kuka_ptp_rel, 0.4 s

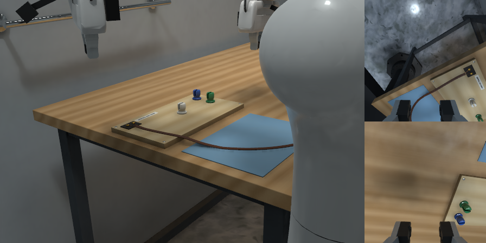R joints -6 12 33 126 -2 43 -172, 550 -102 143, -3 9 -100, -33 94 10, 30. L joints -7 -12 3 140 -1 53 62, 509 399 215, -2 2 -100, 92 -40 -3, 30. Camera -116 737 341, 71 -61 -36, -66 -75 -4

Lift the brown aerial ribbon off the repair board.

R: PTP_REL {A1 -0.33, A2 -0.68, A3 0.99, A4 -0.06, A5 8.90, A6 0.82, A7 8.42}
L: PTP_REL {A1 4.49, A2 -0.31, A3 3.47, A4 7.43, A5 -1.56, A6 -8.82, A7 -7.05}
L: GRIP(30.2)
